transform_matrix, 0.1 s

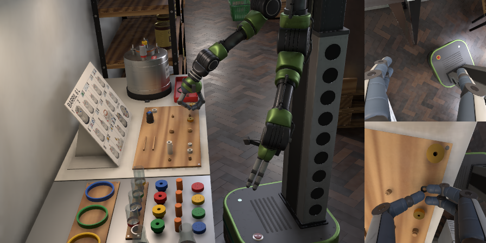R 368 -157 29, 5 0 -100, -100 -5 -5, 1, tips 0 -10 129, 12 11 132, -12 6 129. L 240 340 12, 21 -27 -94, -52 -84 12, 126, tips 0 75 145, 12 -74 147, -12 -74 147. Base. Camera 670 1498 868, -14 -87 -47, -98 19 -6
right matrix: 0.047 -0.997 0.055 0.368 -0.999 -0.047 0.002 -0.157 0.000 -0.055 -0.999 0.029; gripper: 0.001; thumb: 0.000 -0.010 0.129; index: 0.012 0.011 0.132; middle: -0.012 0.006 0.129
left matrix: 0.824 -0.525 0.212 0.240 -0.467 -0.842 -0.269 0.340 0.320 0.123 -0.940 0.012; gripper: 0.126; thumb: 0.000 0.075 0.145; index: 0.012 -0.074 0.147; middle: -0.012 -0.074 0.147
base: 0.000 0.000 0.000

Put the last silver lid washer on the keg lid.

right matrix: -0.031 -0.998 0.054 0.369 -1.000 0.031 -0.002 -0.162 0.001 -0.054 -0.999 0.079; gripper: 0.000; thumb: 0.000 -0.007 0.127; index: 0.012 0.006 0.129; middle: -0.012 0.007 0.129
left matrix: 0.824 -0.525 0.212 0.240 -0.468 -0.842 -0.267 0.340 0.319 0.122 -0.940 0.012
